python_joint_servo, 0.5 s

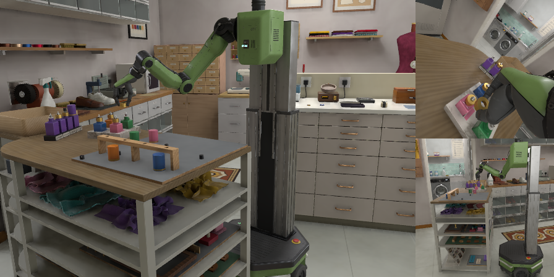R joints 24 30 98 -97 44, 548 -416 1043, -1 -5 -100, 64 -77 3, 14, tips 16 27 125, 15 66 126, 7 45 63, -10 43 56. Torso joints 825. Base. Camera 1586 880 1260, -77 -60 -24, -61 79 -2
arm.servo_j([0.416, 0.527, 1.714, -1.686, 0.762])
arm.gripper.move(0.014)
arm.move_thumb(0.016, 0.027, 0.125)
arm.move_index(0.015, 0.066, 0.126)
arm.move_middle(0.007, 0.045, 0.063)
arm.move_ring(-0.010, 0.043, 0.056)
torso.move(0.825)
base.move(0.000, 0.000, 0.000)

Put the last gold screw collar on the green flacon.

arm.servo_j([0.421, 0.522, 1.711, -1.685, 0.756])
arm.gripper.move(0.000)
arm.move_thumb(0.017, 0.040, 0.121)
arm.move_index(0.017, 0.052, 0.121)
base.move(0.000, 0.000, -0.116)
